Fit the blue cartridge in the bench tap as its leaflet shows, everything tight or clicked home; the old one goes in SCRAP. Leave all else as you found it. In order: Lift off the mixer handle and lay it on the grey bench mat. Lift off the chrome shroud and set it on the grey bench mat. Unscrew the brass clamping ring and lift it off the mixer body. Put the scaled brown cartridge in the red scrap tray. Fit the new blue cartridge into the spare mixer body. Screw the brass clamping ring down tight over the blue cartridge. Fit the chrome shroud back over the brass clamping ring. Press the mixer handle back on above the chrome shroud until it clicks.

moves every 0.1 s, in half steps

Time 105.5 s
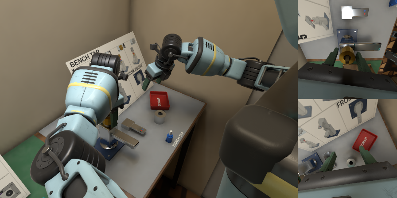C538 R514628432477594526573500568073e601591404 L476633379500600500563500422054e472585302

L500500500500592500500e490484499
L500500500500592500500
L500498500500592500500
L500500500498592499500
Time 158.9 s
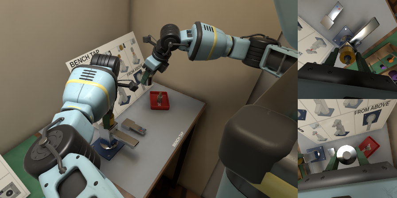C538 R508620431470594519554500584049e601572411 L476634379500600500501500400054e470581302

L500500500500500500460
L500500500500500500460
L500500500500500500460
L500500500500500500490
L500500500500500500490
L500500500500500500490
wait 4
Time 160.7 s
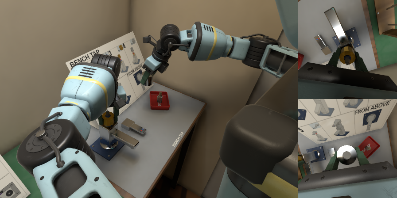C538 R508621431471594519554500584049e601572410 L476634379500600500404500473041e468578302

L500502500498604499500e496486501
L500502500498604499500
L500502500498604499500
L500502500500596500500
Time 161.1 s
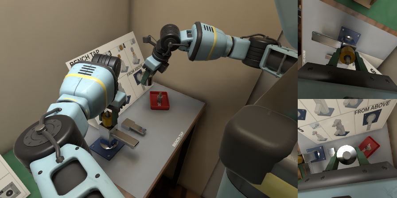C538 R508621431471594519554500584049e601572411 L476634380499600500413499549041e467576302

L500502500500560500500
hold
L500502500500504500500
hold
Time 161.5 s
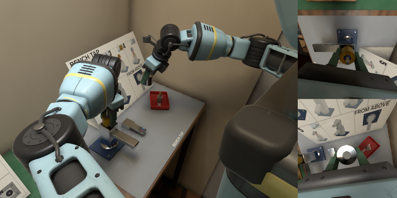C538 R508620431470594519554500584049e601572410 L476634380499600500429499570041e467575302

hold
L500502500498536499500
L500502500499576498500
L500502500499590498500e498490501
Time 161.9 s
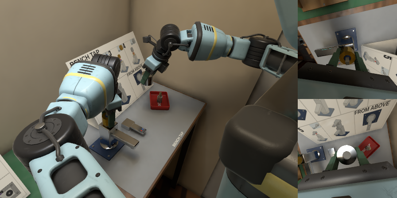C538 R508620431470594519554500584049e601572410 L476634379500600500451500587041e467575302

L502500501500594500490
L502500501498596499490
L504500501498602499490
L502500501501602498490
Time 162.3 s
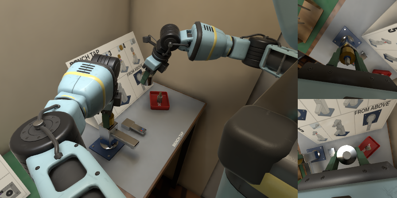C538 R508620431470594519554500584049e601572411 L476634380500600500514500599042e467574303

L502500501500604500490
L504500499498604499490e503488505
L507500496498596499460
L507500496498566499500
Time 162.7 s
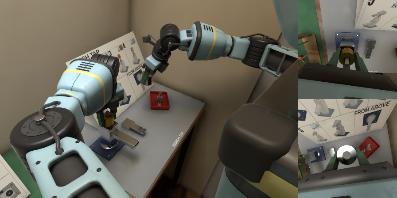C538 R508620431470594519554500584049e601572410 L475634380500600501573499569042e467572303

L506500493498532499500
L505500495
hold
hold
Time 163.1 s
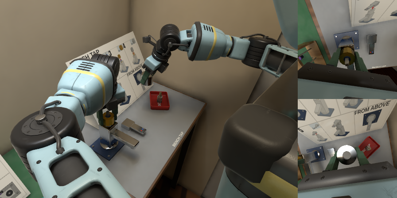C538 R508621431471594519554500584049e601572410 L476634380500600500581499558041e467572303

hold
L504500495500528500500
L504500495500550500500
L504500495498540499500
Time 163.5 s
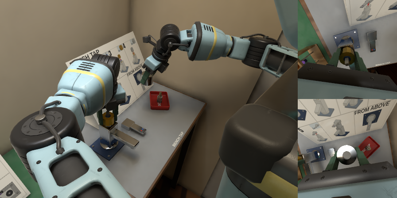C538 R508621431470594519554500584049e601572410 L476634380500600501589499546041e467572303

hold
hold
L503500497500506500500
hold
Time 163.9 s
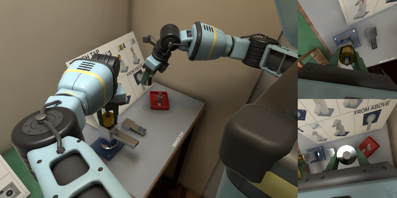C538 R508621431471594519554500584049e601572410 L476634380500600500592500538041e467572303

L503500497500504500521
hold
hold
hold
hold
